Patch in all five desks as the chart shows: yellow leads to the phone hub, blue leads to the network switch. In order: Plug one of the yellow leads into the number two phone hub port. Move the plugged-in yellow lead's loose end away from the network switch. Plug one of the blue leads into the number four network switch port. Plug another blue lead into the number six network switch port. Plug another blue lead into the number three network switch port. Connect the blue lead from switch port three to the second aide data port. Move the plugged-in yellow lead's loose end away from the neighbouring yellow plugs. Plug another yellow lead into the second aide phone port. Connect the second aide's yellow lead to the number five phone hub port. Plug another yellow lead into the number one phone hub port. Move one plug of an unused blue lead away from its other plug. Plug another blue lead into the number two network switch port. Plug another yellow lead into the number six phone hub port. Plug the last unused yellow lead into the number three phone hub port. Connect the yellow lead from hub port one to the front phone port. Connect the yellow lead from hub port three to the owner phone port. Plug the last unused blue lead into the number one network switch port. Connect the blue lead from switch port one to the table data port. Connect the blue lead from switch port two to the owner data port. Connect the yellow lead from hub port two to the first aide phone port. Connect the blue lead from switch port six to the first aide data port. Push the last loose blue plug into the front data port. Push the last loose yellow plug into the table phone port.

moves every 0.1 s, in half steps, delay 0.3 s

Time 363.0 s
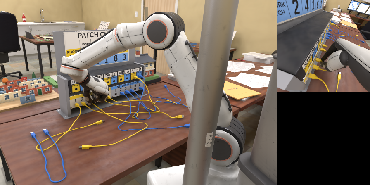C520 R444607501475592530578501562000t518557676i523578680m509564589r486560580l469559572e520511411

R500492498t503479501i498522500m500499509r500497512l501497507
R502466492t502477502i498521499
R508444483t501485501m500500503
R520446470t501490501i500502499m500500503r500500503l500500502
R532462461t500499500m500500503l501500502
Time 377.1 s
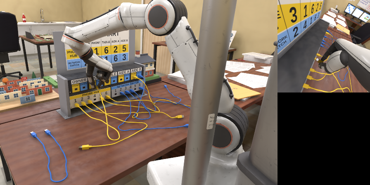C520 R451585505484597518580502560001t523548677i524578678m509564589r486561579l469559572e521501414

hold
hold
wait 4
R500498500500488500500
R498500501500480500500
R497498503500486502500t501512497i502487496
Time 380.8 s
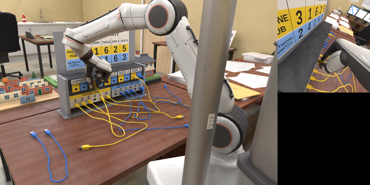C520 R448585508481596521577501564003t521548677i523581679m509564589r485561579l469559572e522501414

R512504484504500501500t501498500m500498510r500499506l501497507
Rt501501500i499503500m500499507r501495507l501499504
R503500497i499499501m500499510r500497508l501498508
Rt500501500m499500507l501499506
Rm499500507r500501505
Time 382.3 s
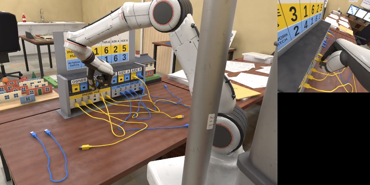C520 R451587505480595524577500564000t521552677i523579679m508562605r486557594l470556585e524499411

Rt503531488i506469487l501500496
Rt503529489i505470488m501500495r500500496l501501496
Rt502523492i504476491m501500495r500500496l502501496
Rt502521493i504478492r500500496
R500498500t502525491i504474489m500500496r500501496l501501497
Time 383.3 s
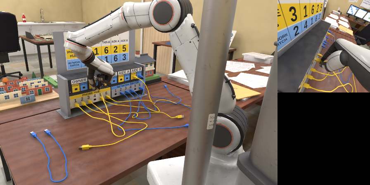C520 R451587505480595524577500563000t521554677i523577679m509562594r486558584l470557576e524499412

R487496509t505540482i508458479m500502498r499502498l500501498
R487494511t506541481i509456477m500502498
R485494511501498502500r499502499
R485496511
R485496511
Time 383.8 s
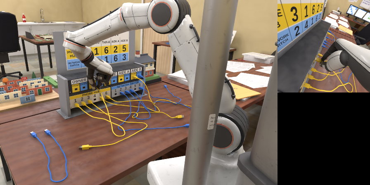C520 R450587505481595523578500563000t520556676i523578679m509563590r486560580l469559572e523500413

hold
hold
R495498505t506536484i508460481m500500501r500500501l500500501
R504500499t503514493i503483492m500500503r500499502l501498505
R504498499t501489500i499514500m500499508r500498507l501497510
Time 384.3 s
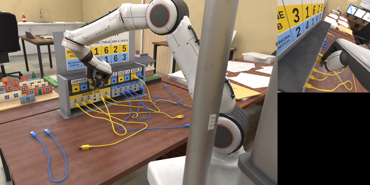C520 R449586506481595523578501562000t520556676i523578679m509564589r486561580l469559572e522501413

R502494499t500480500i498520499m500498509r500497512l501498507
R498478500t500478501i498521499
R499464496t500486501m499500503r500499507l501500502
R514456477500492500500t500496500i500503500m499500503l500500502
R532458454499484498500t500501500l500500502
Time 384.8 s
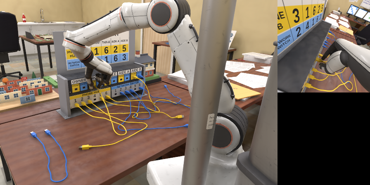C520 R449585506480595524577501564018t521539676i521595678m509562598r486557591l469556581e523499412

R536476422499474498500i500498501m500500503l500500502
R527504398497464497500m500500503
R515524390497458497500i500498500m500500503
R508532395497454495500m500500503l501499501
R502536402497454495500
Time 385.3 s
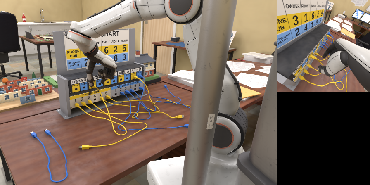C520 R455579490477596518563500577024t521535677i522598679m509562602r486557594l469556584e538490401

R499536403497454495500m500500502
R499536403497454495500
R499536405495454497500
R498538401495454495500
R499540397497454495500
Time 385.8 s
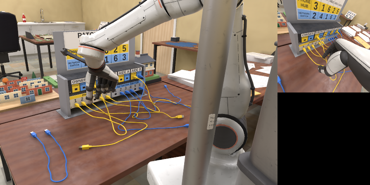C520 R455589462476597508524498597023t521535677i522598678m509561605r486557594l470555585e554486390

R497544396499458498500
R498550401499462498500
R500556426497472497500
R500556459496484499500
R500546484
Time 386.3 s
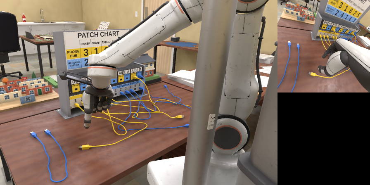C520 R454601433480598498484498599023t521535677i522598678m509561605r486557594l470555585e562485386

R501532496498498500500
R500516500
hold
hold
hold
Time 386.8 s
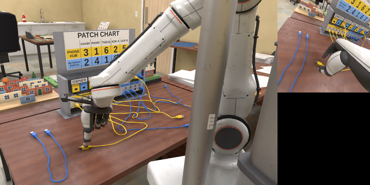C520 R454612427481598496476500597023t521535677i522598678m509561605r486557594l470555585e557485387

hold
hold
R501498502
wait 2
R500500500
hold
Rt500502500i500496500
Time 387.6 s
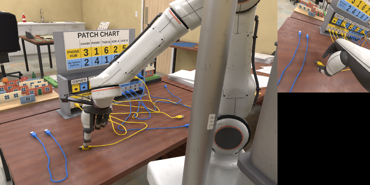C520 R454612428481598496477500597023t521535677i522598678m509561605r486557594l470555585e557485387

R501502502t500501500i500498500
R501508502500502500500
R501510504500504500500i500498499
R501510504t500501500m500500499r500500499l500500499
R501508502500502502500t500499500i499499500m500501500r500500499l501500500
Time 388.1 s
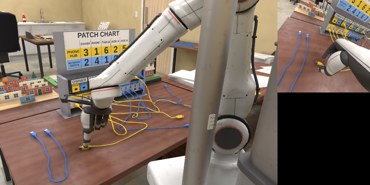C520 R453614428481598496478500597021t521537676i522596678m509562605r486557594l470555585e556485387

R502508500t500501500i499500500m500500499l500500499
R502508500m500500499r500500499
R502510500i500499500m500500498r500500498l500501499
R502510500i500499500
R502508500
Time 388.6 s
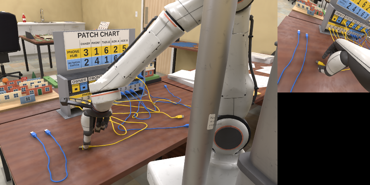C520 R453616429480598496479500598020t521537677i521594678m509562604r486557593l469555584e553486388

R502508500t500502500i500499500m500500502r500500502l501500502
R502508500t500501500m500500502r500500501l501499501
R502508499m500500501
R502508499t500502500m500500501r500500501l500500501
R502498500t500501500m499500500r500501500l500500499
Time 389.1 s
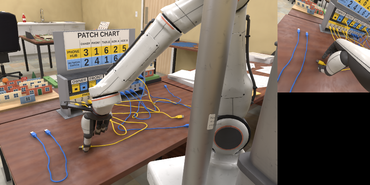C520 R453619429480598496479500598018t522539677i522593678m509562604r486557593l470556584e551486388

Rm500500499r500501499
Ri500499500
hold
Ri500499500m500500499r500500499
Rl500500499
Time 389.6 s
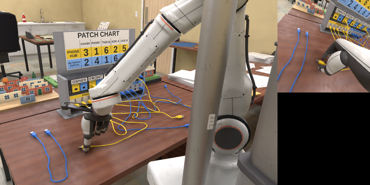C520 R453619429480598496479500598016t522540676i522592678m509562603r486557592l470555583e551486388

Rt500502500i500498500m499500502r500500502l500500501
R502502500t500504500i500495500
R502506500t500504500
Rt500504500i500495500
Rt500505500i500495500
R502506500t500505500i500495500
Rt500506500i500494500
R502508500502504499500t500507500i500494500
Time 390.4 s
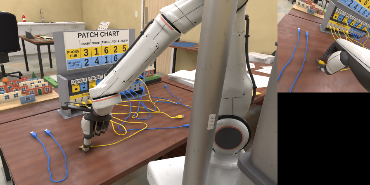C520 R453619428480598496479500598011t521542677i522587678m509562605r486558594l469555584e551486388

R503510503502506499500t500507499i500494500
R503512503t500509499i501494500
R503516503502502500500t501510499i501494500
R503516503502502500500t500505499i500498499
Rt501509497i501493497m500500499r500500499
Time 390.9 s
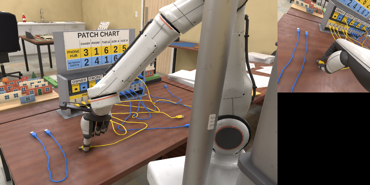C520 R453619428481598496481501598004t521545678i523579679m508562605r486558594l469555584e550486388

Rt502514496i502488495m501500496r500500496l501501497
Rt502519494i502487494m501500495l501501496
R503514503t503522494i503485493m500500495r500500496
R503506503t504534489i505474487m500500495r500500496l501501496
R501494502t505543483i507464481m500500496r500500496
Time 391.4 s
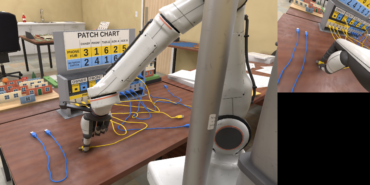C520 R453619428481598495482501598003t521544677i523574679m509562602r486558591l470556582e550486388

R501480502i507463481m500500496r500500496l501501497
R500468502t505539484i507464481m500500496r500501496l500501497
R501476502t505532488i505470486m500500496r499501496l500501497
R502490500t504525492i504477490m500500496r499501496l500501497
Rt503520494i503481492m500500496r499501496l500501497
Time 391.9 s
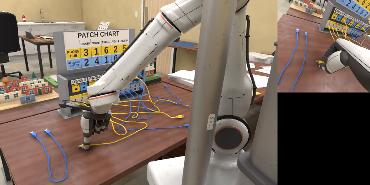C520 R453615428481598496482500598000t520547677i523576678m509562595r486558585l470558577e553486388

Rm500501496l500501497
R502498500t504520494r500502498
R501484504m500502498
R500466508
R497446520500510500500
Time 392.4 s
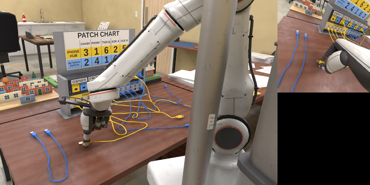C520 R453614428481598497482500598001t520547677i523577678m509563589r486559580l469559572e554485387

R496432534500522500500
R496424542500534500500t503524493i504476491r499501499
R494422548500542500500t504528491i505472489
R494426548500548498500t505532489i506469486m500500501
R495434546500548498500t505535487i507465483r500501500
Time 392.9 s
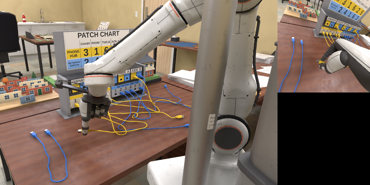C520 R452599435480598499497500600002t520547677i523577678m509564588r486560580l469559572e558485387

R493440546502548499500t506539484i507462480
R494444550502546499500t506541483i508461479
R493452560500546498500
R491460568500548500500i507462480
R488476582502548499500
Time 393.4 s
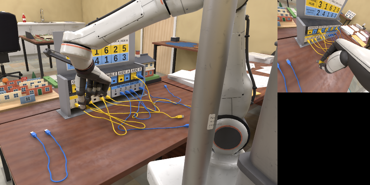C520 R451581448482598508540500592001t520548677i524576678m509564589r486561579l469559572e549486389

R488490592502546499500
R485508585500536500500
R483518570502524500500
R484522548502512500500
R487520526502504500500
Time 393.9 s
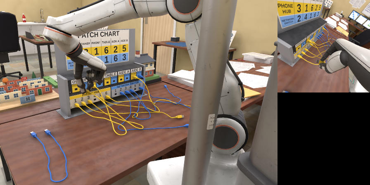C520 R447576470487598514574500568001t520548677i524576678m509564589r486561579l469559572e529493399

R495510511
Rt507538485i507463482m500500499
R502498499t506531489i505470486m500500498r500501498l500501500
Rt506524492i504477490m500501497l500501499
Rt505519494i504480492m500500498
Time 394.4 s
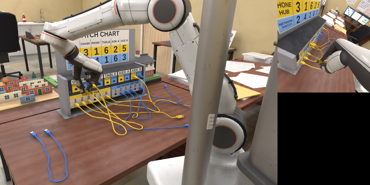C520 R444580477488598515578500563001t520548677i523576679m509564589r486561579l469559572e523497403

Rm500499500l501500500
Rr499500500l501499501
R504498499
hold
R502498499
hold
